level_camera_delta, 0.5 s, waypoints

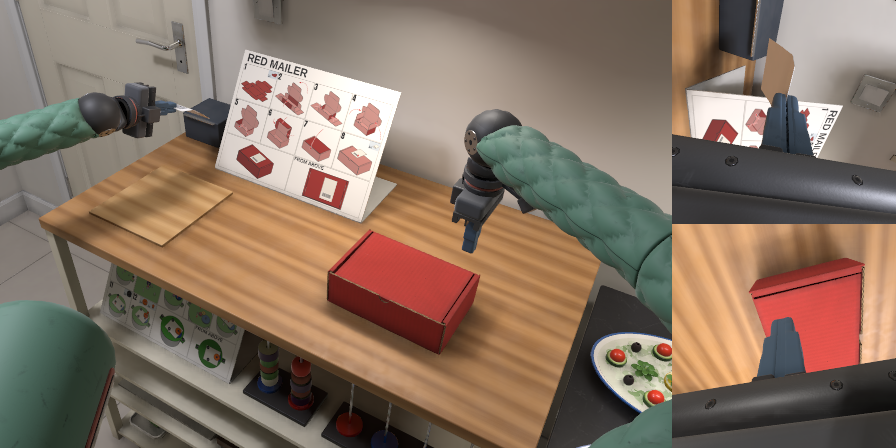R 258 644 794, 0 100 0, -54 0 -84, 0. L -361 638 1257, 48 31 82, 16 -95 27, 0. Base. Camera 817, 2 61 79, 100 -4 0

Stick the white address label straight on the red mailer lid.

R501501500 L640503356500502500500 B500500501
